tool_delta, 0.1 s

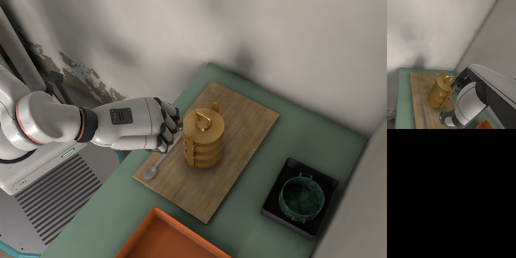R -103 712 443, 23 95 21, 94 -27 19, 52, tips 22 16 177, 22 117 178, 9 62 106, -14 57 94, -30 55 85. Base. Camera 908, -2 84 54, 100 3 0

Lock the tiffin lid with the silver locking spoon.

R496486509499505515494t500504499i500495499m500500499r500500500l500500500 B500500500
